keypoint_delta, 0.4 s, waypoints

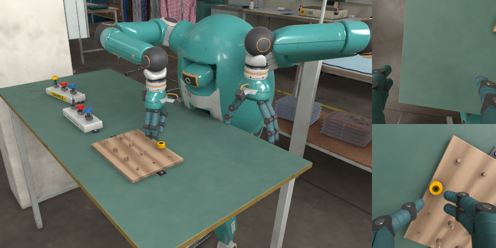R -82 469 919, 1 100 0, -36 0 -93, 30, tips 0 -24 145, 12 23 146, -12 23 147. L 182 392 801, 0 100 0, -74 0 67, 126, tips 0 75 145, 12 -74 147, -12 -74 147. Camera 531, 1 43 90, 100 -2 0

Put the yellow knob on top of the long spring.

R511510494476500497523499500t500500500i500500500m500500500 L500500500
